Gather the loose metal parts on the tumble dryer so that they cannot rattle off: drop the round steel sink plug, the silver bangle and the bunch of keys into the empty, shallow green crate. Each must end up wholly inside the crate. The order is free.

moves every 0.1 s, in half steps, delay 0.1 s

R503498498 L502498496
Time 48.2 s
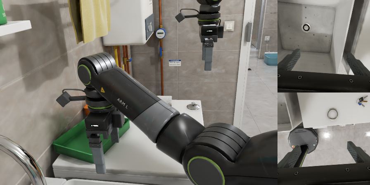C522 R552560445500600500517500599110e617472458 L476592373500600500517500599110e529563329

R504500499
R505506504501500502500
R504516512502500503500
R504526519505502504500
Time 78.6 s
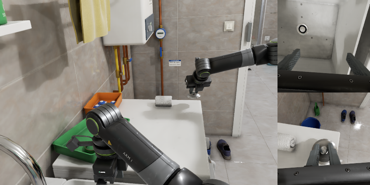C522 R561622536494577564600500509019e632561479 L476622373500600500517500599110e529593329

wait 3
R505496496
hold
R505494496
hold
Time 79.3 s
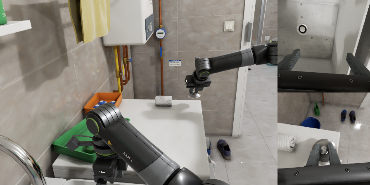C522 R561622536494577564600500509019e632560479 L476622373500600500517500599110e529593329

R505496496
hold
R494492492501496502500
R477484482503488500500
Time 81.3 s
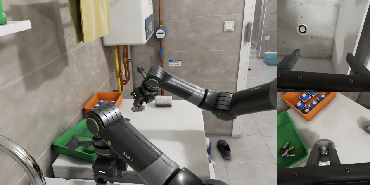C522 R485619498461577551579500562019e571606455 L476622373500600500517500599110e529593329

R411496451501482502500
R409496449500482500500
R409496449500482500500
R411496451500480503500
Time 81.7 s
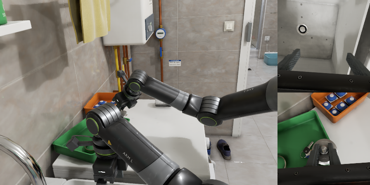C522 R464619487454577545569499572019e554602443 L476622373500600500517500599110e529593329

R412500450500480503500
R413504452501482502500
R428520458501482502500
R451542469500482500500
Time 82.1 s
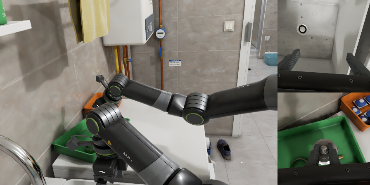C522 R442622476447576537556499583019e541591433 L476622373500600500517500599110e529593329

R476556483500482500500
R496556495501482502500
R506548501500484503500
R508534501498490501500
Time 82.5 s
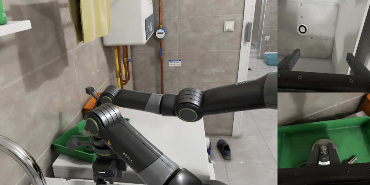C522 R438633474443576530545499589019e539589431 L476622373500600500517500599110e530593329

R509516499500496500516
hold
hold
R509496496
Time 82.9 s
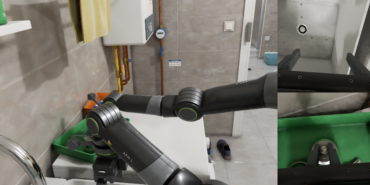C522 R438637475442576528543499591026e539588431 L476622373500600500517500599110e529593329

hold
hold
R508496494
hold
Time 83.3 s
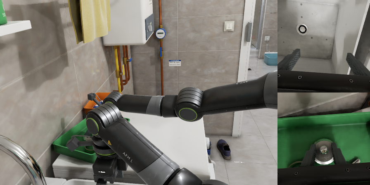C522 R438637475442576528543499590035e539588431 L476622373500600500517500599110e529593329

hold
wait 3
R508494494
hold
hold
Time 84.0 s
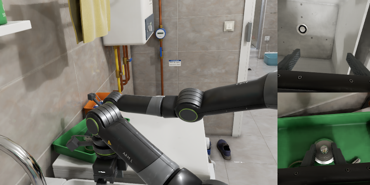C522 R438637474442576528543499590035e539589431 L476622373500600500517500599110e529593329

R508476494
R508452494500500500540
R509426496500500500540
R514410495500500500540
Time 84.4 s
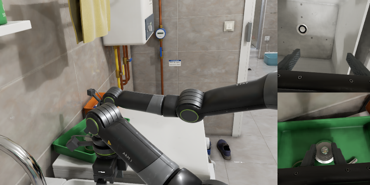C522 R439628474442576528543499590035e540590433 L476622373500600500517500599110e529593329

R529412486500498500540
R551426475500500500540
R571446469500500500540
R581464462500500500540
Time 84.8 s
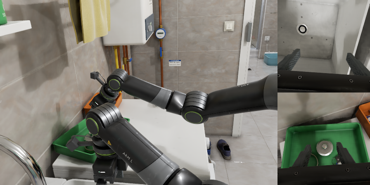C522 R449611470441576528542499591073e548597438 L476622373500600500517500599110e529593329

R578476464499500498536
R568482468
R550486477
R531490485
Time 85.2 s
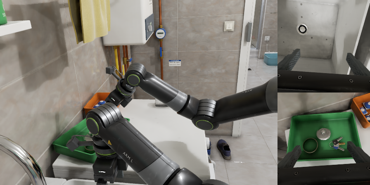C522 R463607463442576528542499591109e556605442 L476622373500600500517500599110e529593329

R516496491500500500500
hold
hold
R502498496
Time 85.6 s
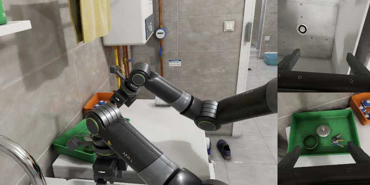C522 R465607462442576528542499591109e558606443 L476622373500600500517500599110e529593329

hold
hold
hold
hold
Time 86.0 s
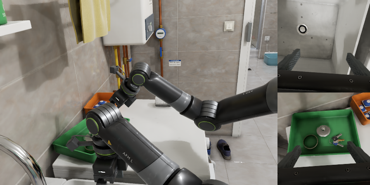C522 R465607462442576528542499591109e558606443 L476622373500600500517500599110e529593329

hold
hold
hold
hold
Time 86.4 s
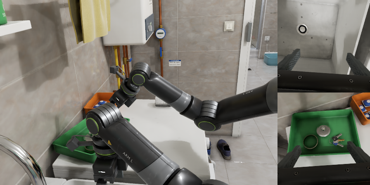C522 R465607462442576528542499591109e558606443 L476622373500600500517500599110e529593329

done
